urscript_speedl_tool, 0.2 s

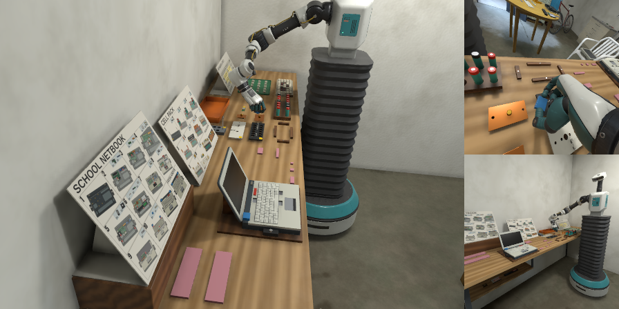R 161 742 1745, 18 97 18, 69 0 -72, 15, tips 17 26 107, 18 66 108, 7 45 63, -10 42 56, -22 41 51. Base. Camera 810, 2 50 87, 100 -3 0

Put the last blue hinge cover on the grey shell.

speedl(in_tool([-0.015, 0.201, -0.003, -0.28, -0.01, 1.12]), a=5)
rq_move(255)
set_thumb([0.000, 0.000, 0.000])
set_index([0.000, 0.000, 0.000])
set_middle([0.000, 0.000, 0.000])
set_ring([0.000, 0.000, 0.000])
set_little([0.000, 0.000, 0.000])
set_base([0.000, 0.000, 0.00])
